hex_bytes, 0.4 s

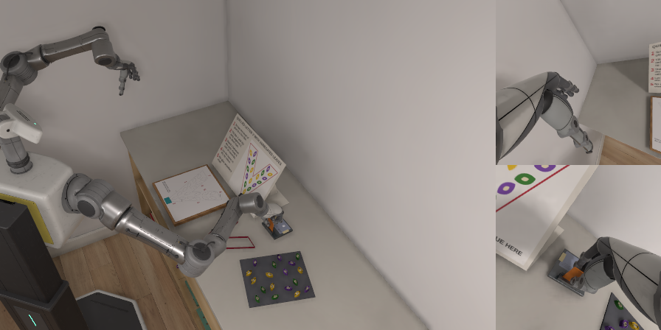R 118 1495 1245, 0 100 0, 86 0 51, 2, tips 17 40 134, 25 59 136, 7 57 136, -11 44 71. L -490 1054 1630, 0 100 0, -29 0 -96, 104, tips 9 10 133, 25 -112 135, 6 -113 135, -11 -113 131. Base. Camera 1547, 1 68 73, 100 -1 0

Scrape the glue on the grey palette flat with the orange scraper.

8048017AF800800800FFF80586A7D27F67CD7E47FB7C47D87F68077DE800800800800800800000800800800800800800800800800800800800800800800
